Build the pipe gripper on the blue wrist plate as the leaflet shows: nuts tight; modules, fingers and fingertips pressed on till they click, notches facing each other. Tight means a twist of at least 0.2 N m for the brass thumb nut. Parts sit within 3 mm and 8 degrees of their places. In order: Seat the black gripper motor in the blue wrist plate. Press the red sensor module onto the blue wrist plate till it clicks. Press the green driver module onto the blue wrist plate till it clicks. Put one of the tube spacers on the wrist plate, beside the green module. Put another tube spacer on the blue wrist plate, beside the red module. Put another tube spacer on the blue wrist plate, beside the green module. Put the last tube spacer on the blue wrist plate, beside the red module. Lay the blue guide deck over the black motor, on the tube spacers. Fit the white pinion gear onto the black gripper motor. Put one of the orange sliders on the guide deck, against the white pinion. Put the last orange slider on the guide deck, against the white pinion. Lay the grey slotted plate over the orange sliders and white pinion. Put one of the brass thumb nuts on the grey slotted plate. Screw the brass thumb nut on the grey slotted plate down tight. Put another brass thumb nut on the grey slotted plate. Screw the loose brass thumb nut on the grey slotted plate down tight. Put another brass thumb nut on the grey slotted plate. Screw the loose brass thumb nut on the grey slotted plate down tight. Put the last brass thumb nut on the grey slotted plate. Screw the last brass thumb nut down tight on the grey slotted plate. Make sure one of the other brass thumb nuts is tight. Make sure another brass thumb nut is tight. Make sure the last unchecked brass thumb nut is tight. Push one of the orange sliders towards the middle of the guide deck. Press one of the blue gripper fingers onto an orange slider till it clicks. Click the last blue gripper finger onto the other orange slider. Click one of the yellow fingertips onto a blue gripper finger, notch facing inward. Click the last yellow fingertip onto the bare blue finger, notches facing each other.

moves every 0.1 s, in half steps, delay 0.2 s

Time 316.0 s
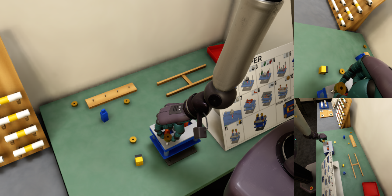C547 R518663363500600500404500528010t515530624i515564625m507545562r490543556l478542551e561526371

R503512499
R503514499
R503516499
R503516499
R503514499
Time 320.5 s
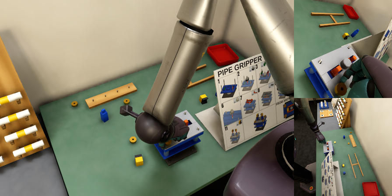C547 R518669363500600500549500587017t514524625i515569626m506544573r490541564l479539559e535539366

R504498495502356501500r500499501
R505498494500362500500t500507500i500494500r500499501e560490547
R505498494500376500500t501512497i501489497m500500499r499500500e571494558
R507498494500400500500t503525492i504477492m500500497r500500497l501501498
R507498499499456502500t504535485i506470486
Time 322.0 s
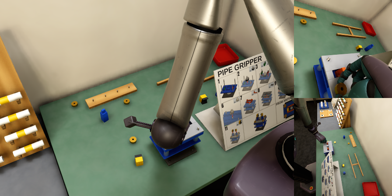C547 R518669363499600500538500592008t512529624i520561624m507544565r490541558l478541552e536538365

R503498497498652499500t505525491i503481493
R501498498498650499500i501480492r500501499
R501498498498648499500t504522492i501481492
R501498498498636499500t501509498i501492498
R500498500497614501500t498499500i502500500r500500501e552524554
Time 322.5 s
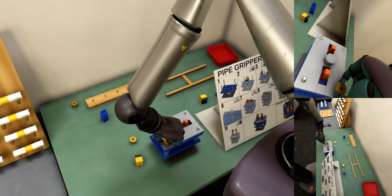C547 R518669363500600501599500516009t517530624i516562624m507545563r490542556l478542551e537545373

R502498501497558501500t498497500i502502500e541524545
R502498501499496502500t499497500i501502500
R503498499500434500500
R501498498500390500500
R501500498500366500500e452476446
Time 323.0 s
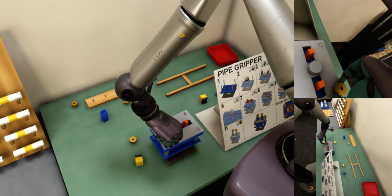C547 R518669363500600500594500467014t516526624i518565625m507545563r490542557l478542551e544549382

R500498500502356501500
R500498500502352501500
R503498499502350501500t500499500m500500501r500499500l500500501
R503498499503350499500t500498500i499500500m500499504r500498503l500499501
R503498499503350499500l500499501
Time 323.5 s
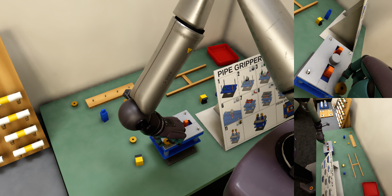C547 R518669363499600500584501554014t516526624i518566625m507545563r490542557l478542551e537545373

R501498498502350501500m500499503l500500501
R502498496500350500500i499502500m500500504r500500502l501498503
R502498495500352500500t499500500i498502500m500500505l501498505e538472508
R505498494500358500500m500500506r500500506l501498505
R507498494500370500500t499504500i499498500l500500505
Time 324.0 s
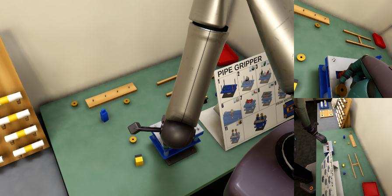C547 R517669364500600500498500600016t516524624i517567625m507544569r490540561l478540554e537537366

R507498494500386500500
R509498495500416500500t500504500i500497500
R508498497500448500500t500499500i500497500
Rt500503499
Rt502519494i503482494m500500498r500500498l501500498
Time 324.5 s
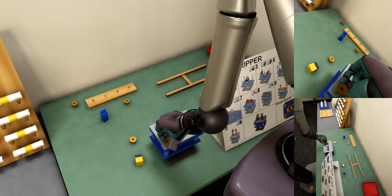C547 R517669363500600500431500572012t515527624i515566625m507544574r490540566l478539560e547534371

Rt504533487i506469486m500500497r500500497
Rt504537483i507464481m500500497l501500497
Rt504535484i507466482m500500497r500500497
R503498499499518502500t503534484i507466483m500500497r500500497l501500497
R502498501499544502500t503532486i506468485m500500497r500500497e471506487
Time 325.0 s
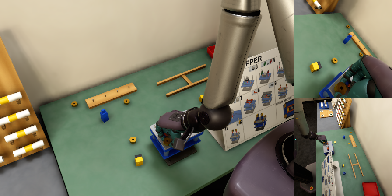C547 R518669363500600500423500564008t516531623i515564624m507544571r490540563l479539557e550534373

R500500500499576502500t503529488i506471487m500500497r500500497l500500498
R501500503500604500500t504527490i505473489m500500497r500500497l500500498
R501500503500624500500t504523492i504478492m500500497l500500498e437512459
R502498501501638498500t504521493i503481493m500500497r499501498l500501498
R503500499501646498500t504520494i503484495e458524486
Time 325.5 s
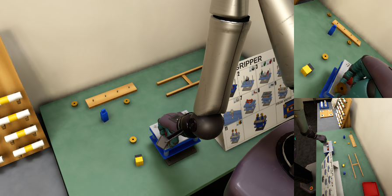C547 R517669363499600499455500589008t514530624i515562624m507544566r491540559l479539553e544535370

R503500497499648497500t505518495i502487496m499501498l500501499
R503500497498650499500t505517495i502488496r500501499l500501499
R503500497498650499500i501489496
R503500497498650499500t505518495i501488496r500502499l500501499
R503500497498650499500t505520494i502485495
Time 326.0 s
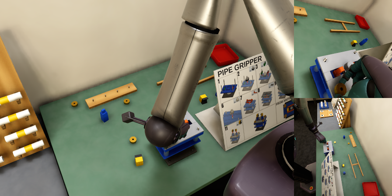C547 R518669364499600500550500587010t514529624i516562625m506545563r490541557l478541551e536539367

R503500499498650499500t505521493i503483494
R501500498498650499500
R500500500498642499500t502512497i502490497
R502500501498626499500t500501500i500499500
R502500501498584499500t499498500i499502500
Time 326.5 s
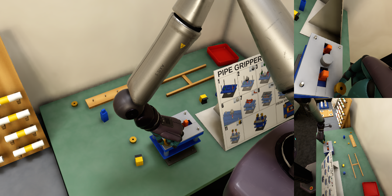C547 R518669363499600500600500504009t515530624i516563625m506545563r490543556l478542551e538546375

R502500501500522500500t500496500i499503500
R501500498500458500500
R501498498499406502500
R501498498499374502500t500499500i500501500m500499505r500498504l500498504
R502498501500358500500i500502500m500499504r500499504l500499503
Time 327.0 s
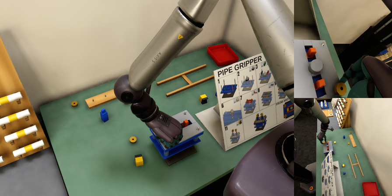C547 R518669363500600500596500474015t515526624i515567625m506545563r490543556l478542551e543548380

R502498501502352501500m500499504r500500505l501498506
R500498500502350501500m500498505r500499505l501500503
R501498498502350501500m500500507r500499505l500500503
R501496498502350501500r500499503l500500502
R501496498502350501500r500500502
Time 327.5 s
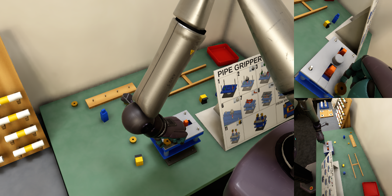C547 R518669363500600499577501564015t515525624i515569625m506542569r490541563l479540557e536543371

R503498499502350501500m500501502
R503498497502352501500l501500501e529472500
R504498495500356500500e546482525
R506498492500364500500i500496500e566490549
R505498494500380500500e574494555
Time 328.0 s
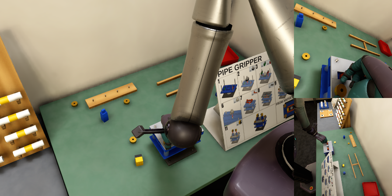C547 R517669364500600500496500600017t515525624i515569625m506544574r490540566l479540559e537536365

R507498494499410502500i500496500e564496544
R506498496499468502500t500501500i500499500e525500518
R504500500499528502500t501513497i501489497m500500498r500500499l500500499
R503500499499580502500t503527492i504475491m500500497r500500497l500500497
R502500501500612500500t505537484i507464482m500500497
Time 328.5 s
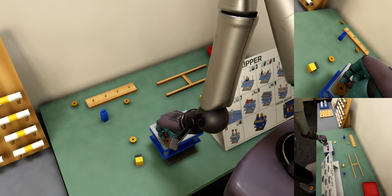C547 R518669363500600500432500573014t515525624i515566625m506544574r490540566l479540559e548534373

R503498499500632500500t505537483i507465481m500500497r500500497l500500498e441516465
R503498499500644500500i506466483m500500497r500500497l501501498
R503498497500648500500t508535485i506470485m500500497l501501498
R506498496499650497500t509531487i504474488m500500497r500500497l500501498
R504500495499652497500t510526491i503479492m500500497l500500498e490538528
